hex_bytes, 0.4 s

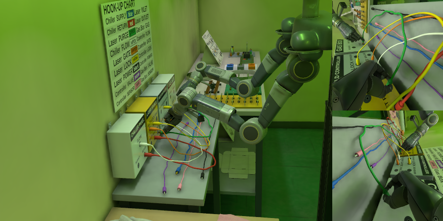R 28 645 1852, -61 78 13, -21 0 -98, 2, tips 13 35 124, 17 60 125, 6 45 62, -10 43 55, -22 42 50. L -49 645 1499, -68 73 -2, -23 -24 -94, 3, tips 13 -34 124, 17 -58 125, 7 -45 63, -10 -43 56, -22 -42 51. Base. Camera 730, -3 34 94, 100 8 0

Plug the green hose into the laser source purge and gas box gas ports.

7D37E6826800800800FF180F8098008008008008008008008008008008008008007C980E823800800800FFF800800800800800800800800800800800800800800800800800800
